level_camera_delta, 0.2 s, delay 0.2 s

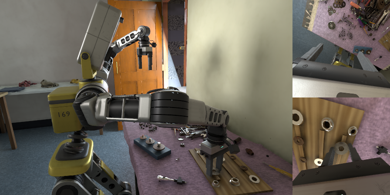R 241 445 590, 0 100 0, -85 0 -53, 43. L -11 100 1111, 0 100 0, 50 0 -87, 110. Base. Camera 472, -1 25 97, 100 4 0

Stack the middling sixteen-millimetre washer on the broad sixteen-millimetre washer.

R495467505500500500490 L500500500 B500500500
